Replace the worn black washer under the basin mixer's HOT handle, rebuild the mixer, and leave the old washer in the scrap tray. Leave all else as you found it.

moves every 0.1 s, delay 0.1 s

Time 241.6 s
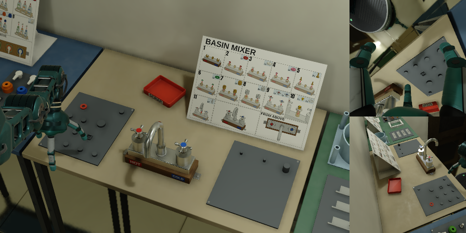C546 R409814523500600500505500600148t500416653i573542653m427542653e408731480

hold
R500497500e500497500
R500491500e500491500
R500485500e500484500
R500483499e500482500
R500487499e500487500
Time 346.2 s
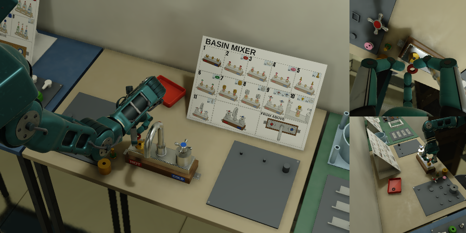C546 R468812533500600500592500462023t500484632i519511637m481511636e449745471

R505511504
R502511501
R500509500
R500508500
R500508500
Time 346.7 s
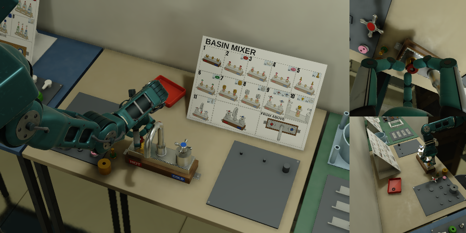C546 R470818534500600500592500462023t500484632i519511637m481511636e452742474

R500509500
R500509500
R500508500
hold
hold
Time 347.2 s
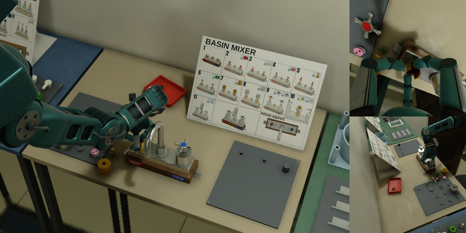C546 R470822534500600500592500462023t500484632i519511637m481511636e453740476

R500500500
hold
hold
Ri490494493
Rt500497501i493496495m507496495
Rt500493503i499500498m501499498
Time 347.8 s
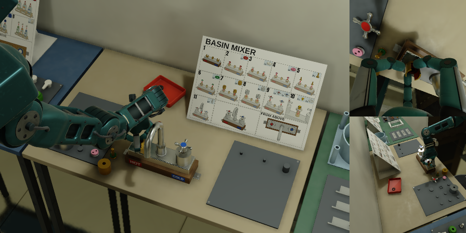C546 R470823534500600500592500462023t500484632i519511637m481511636e453740476

Rt500490504i504502500m497502500
Rt500492503m496502500
Ri504503501m496503501
hold
Ri501501500m499500500
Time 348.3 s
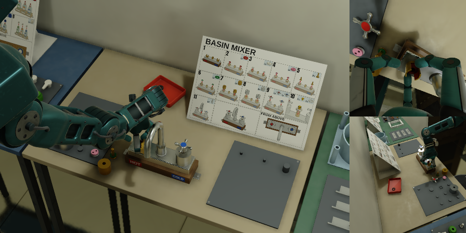C546 R470823534500600500592500462036t500474636i523513637m477513636e453740476

hold
R500499500
R500497500
R500493500
R500488500
R500484500
R499483499
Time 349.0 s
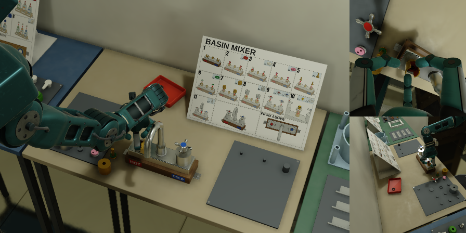C546 R470820534500600500592500462037t500473636i523514636m477513636e452741475

R497482498500503500500
R495483497500506500500
R494485497500506500500
R494489497500505500500
R496495497
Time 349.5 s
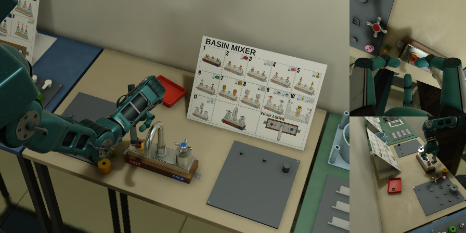C546 R468811533500600500590500456037t500473636i523514636m477513636e448746470

hold
R500500500
hold
hold
hold
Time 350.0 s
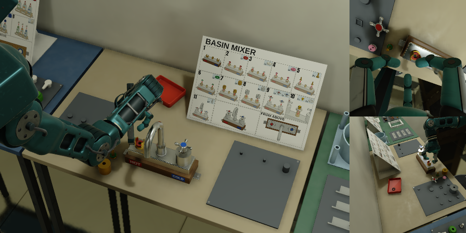C546 R467809532500600500589500454037t500473636i523514636m477513636e447747469

Rt500498502i502501502m498501502
Rt500486511i512507511m488507511
Rt500466517i530517517m470517517
Rt500453514i541523514m459523514
Rt500457505i537521506m463521506
Ri523514499m476514499
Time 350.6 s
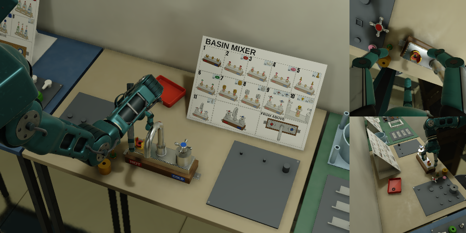C546 R467809532500600500589500454115t500434655i557533654m443533654e447747469

Rt500489498
Rm496502499
hold
R496501500500502500500t500510500i496497500m505497500
R489501501500504500500t500514500i490494500m510494500
